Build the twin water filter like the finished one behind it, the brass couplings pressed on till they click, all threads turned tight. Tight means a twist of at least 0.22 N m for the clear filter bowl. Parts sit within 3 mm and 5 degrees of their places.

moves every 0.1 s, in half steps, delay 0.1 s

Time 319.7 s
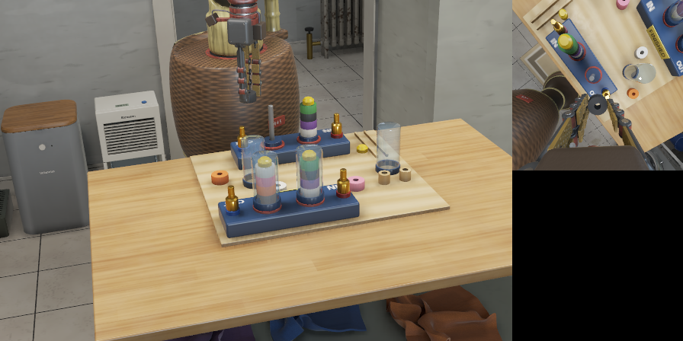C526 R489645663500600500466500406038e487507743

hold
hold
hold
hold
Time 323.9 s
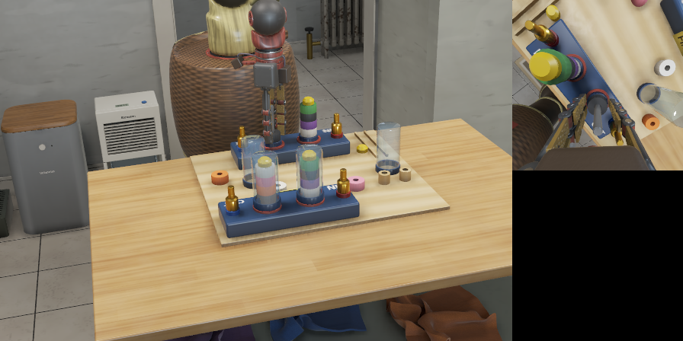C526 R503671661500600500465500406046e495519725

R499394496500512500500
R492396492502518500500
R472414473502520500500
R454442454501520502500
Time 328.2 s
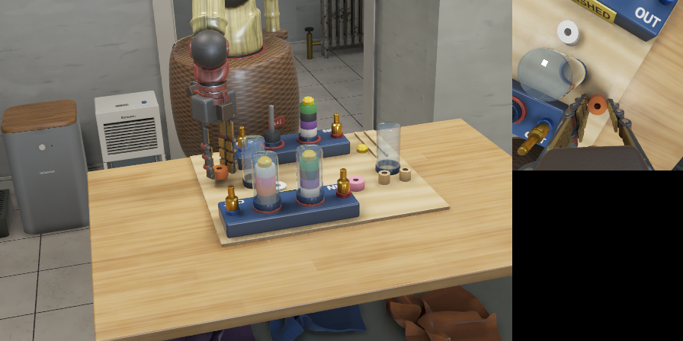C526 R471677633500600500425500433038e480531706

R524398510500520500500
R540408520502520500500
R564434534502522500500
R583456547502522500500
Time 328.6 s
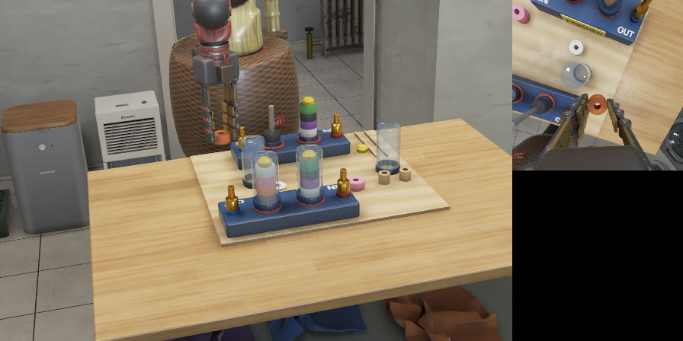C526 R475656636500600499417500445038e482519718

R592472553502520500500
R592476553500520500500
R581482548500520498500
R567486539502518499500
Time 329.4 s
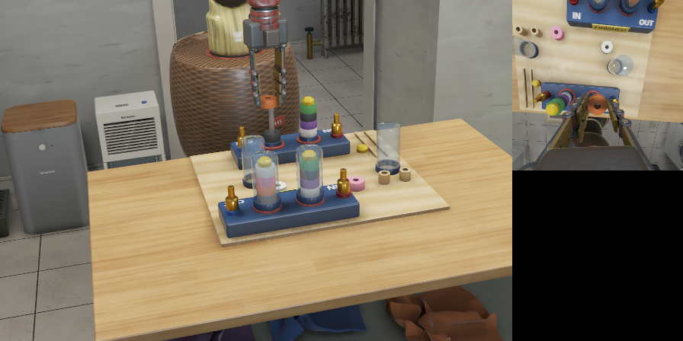C526 R502645653500600499406499466038e492510735

hold
R504502499
hold
hold
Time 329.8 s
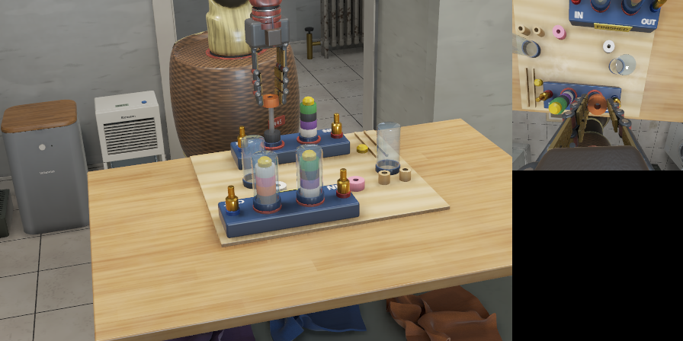C526 R502645653500600500406500466038e492510735

hold
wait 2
R506506518
R506510536
R507514541
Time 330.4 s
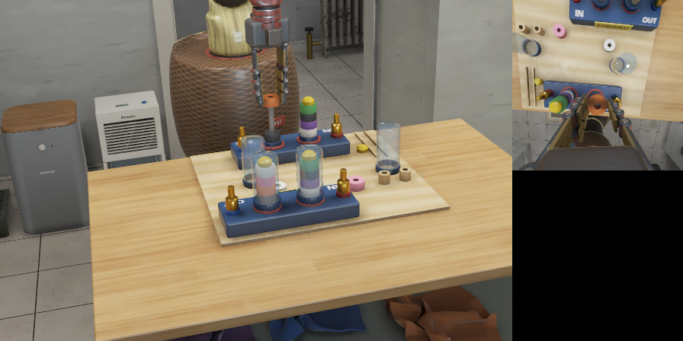C526 R503646656500600500406500466038e492510736

R506514528
R505516512
R506516501
R505514497
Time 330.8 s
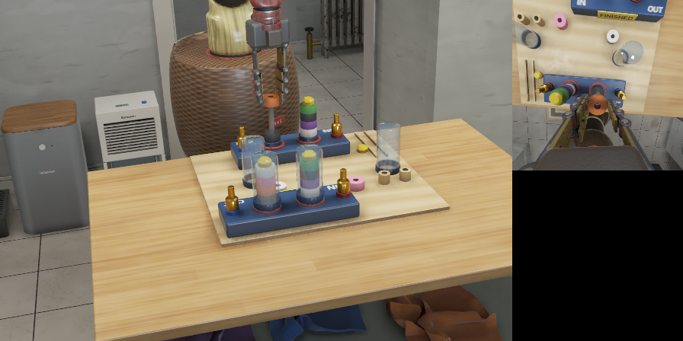C526 R503648661500600500406500466038e492509739

R504512499
hold
hold
hold
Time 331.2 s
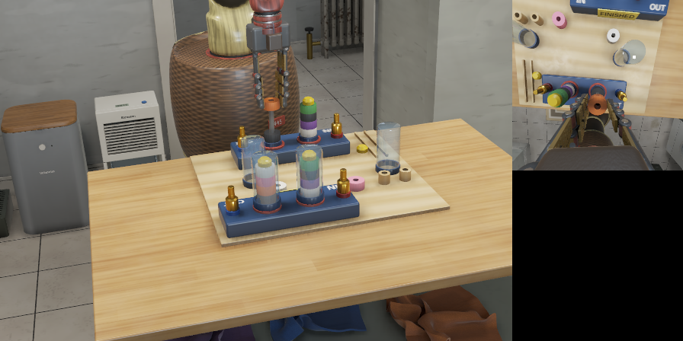C526 R503650661500600500406500466038e492510738

hold
R504528499
R504552499
R504568501
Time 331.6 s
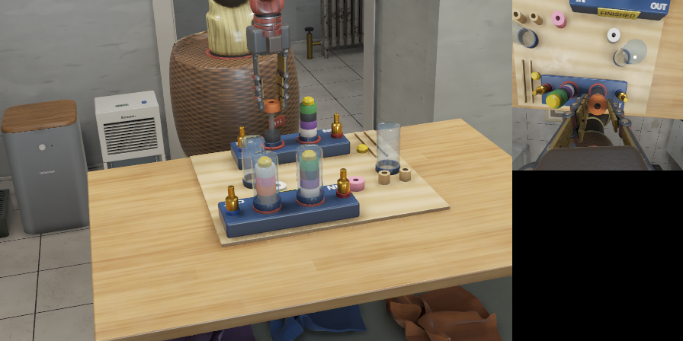C526 R503653661500600500406500466038e492511737

R502564499
R502552500
R504534501
R504518501
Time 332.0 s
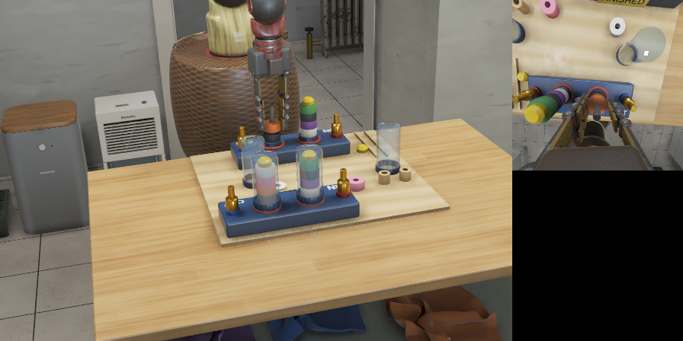C526 R502665661500600500406500466038e494516729

hold
hold
R504506501502500500508
hold
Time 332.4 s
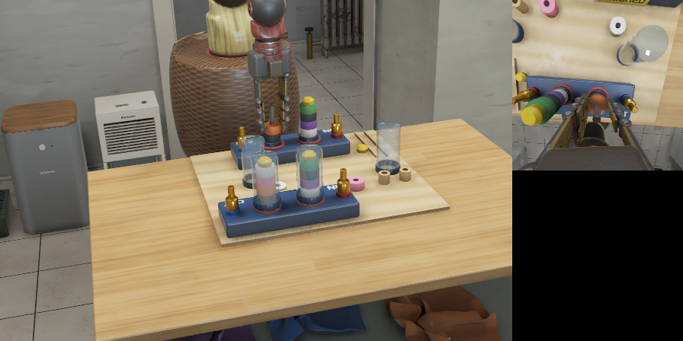C526 R503665661500600500406500466038e494516728

hold
hold
hold
hold
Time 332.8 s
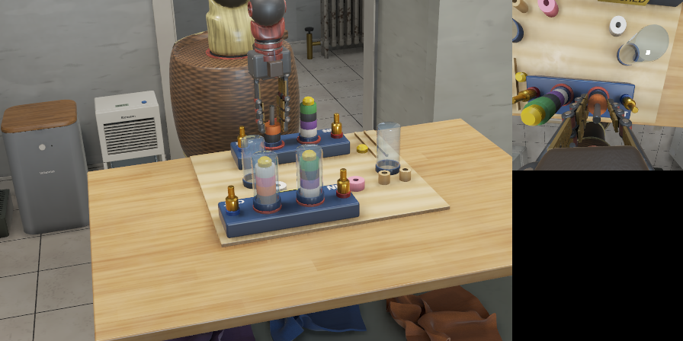C526 R502666661500600500406500466041e494516728

hold
hold
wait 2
R504464499500500500506
R510430494
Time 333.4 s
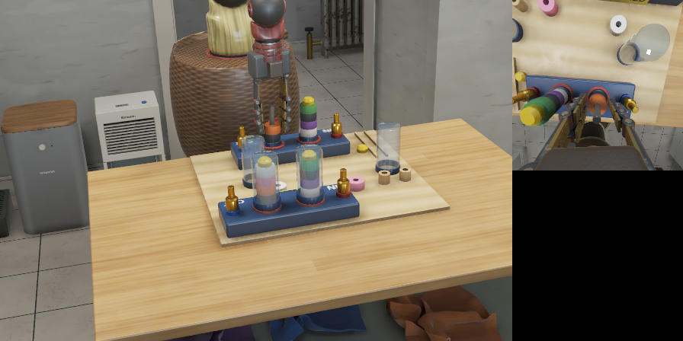C526 R502666661500600500406500466046e494517728

R532430471
R556462446
R574498423
R580524416
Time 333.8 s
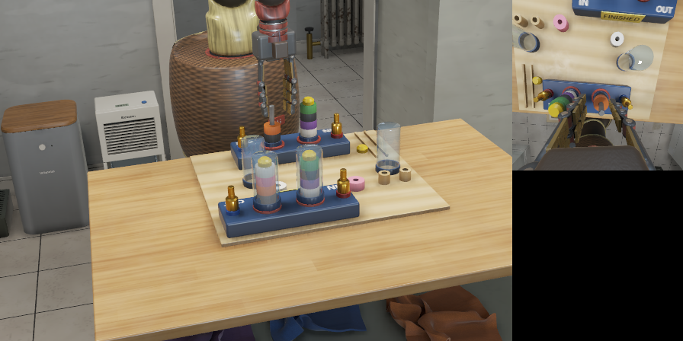C526 R508653656500600500406500466050e495513731

R578540422500502500500
R576542426
R573544427498502500500
R573546427
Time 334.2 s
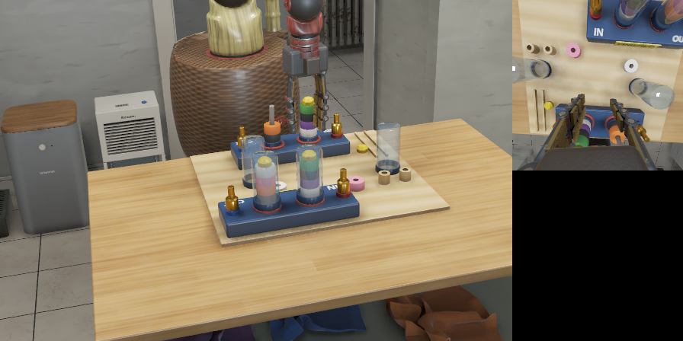C526 R524660640499600501406500467052e504523716

R574548425
R571548427498502500500
R563544435
R554538447
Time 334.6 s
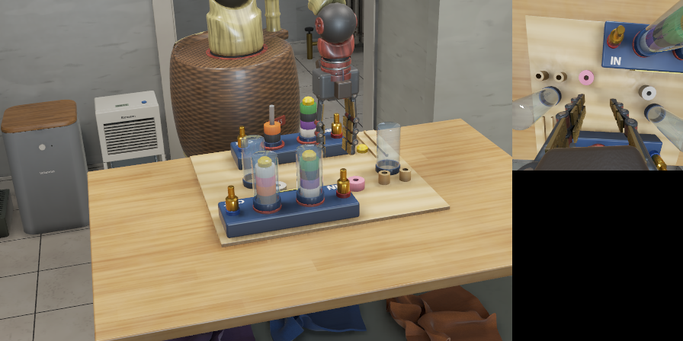C526 R539669625499600501405499468052e513536703

R538530464497502497500
R522522478
R511514490
hold
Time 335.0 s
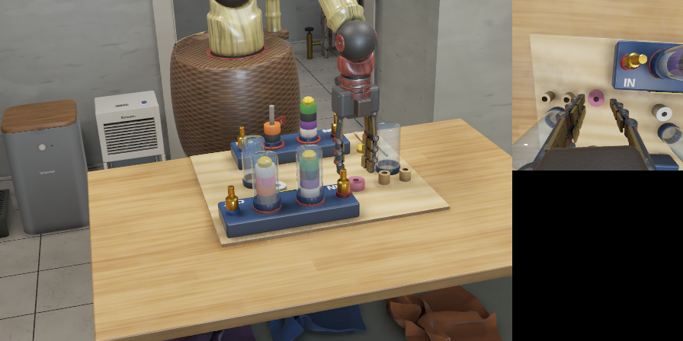C526 R547675617500600501405500469052e518545697

hold
hold
hold
R503524503
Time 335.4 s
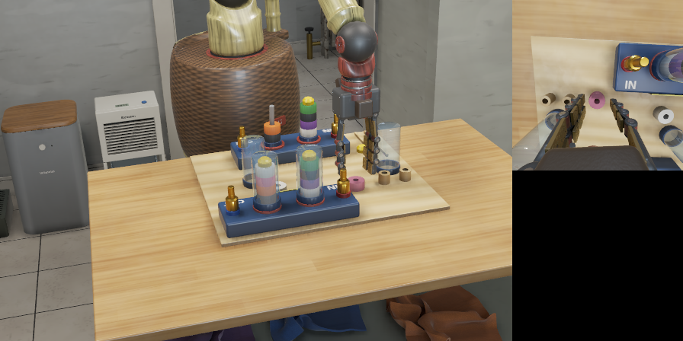C526 R547675616500600500405500469052e518546696

R505542505
R505548505
R504534499
R502518499
